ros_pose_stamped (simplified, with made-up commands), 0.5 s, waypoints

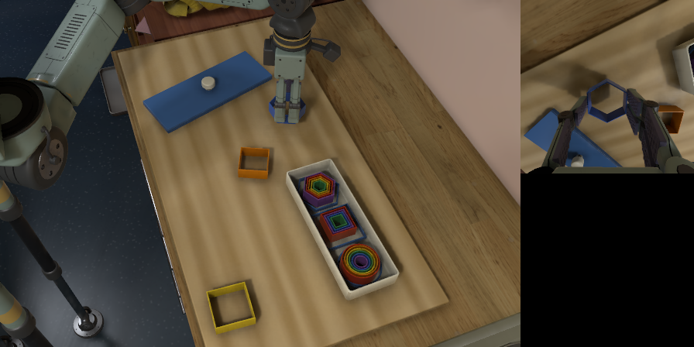R 704 4 977, 0 0 -100, -41 -91 0, 61. Base. Camera 402 -672 1727, 21 56 -80, 94 -34 1
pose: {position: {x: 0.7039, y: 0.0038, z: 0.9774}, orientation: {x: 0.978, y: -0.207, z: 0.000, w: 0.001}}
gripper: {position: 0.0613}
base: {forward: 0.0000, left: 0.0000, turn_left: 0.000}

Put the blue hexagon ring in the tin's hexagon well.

pose: {position: {x: 0.6985, y: -0.0927, z: 1.0032}, orientation: {x: 0.995, y: -0.100, z: 0.000, w: -0.001}}
gripper: {position: 0.0575}
base: {forward: -0.0001, left: 0.0001, turn_left: 0.000}
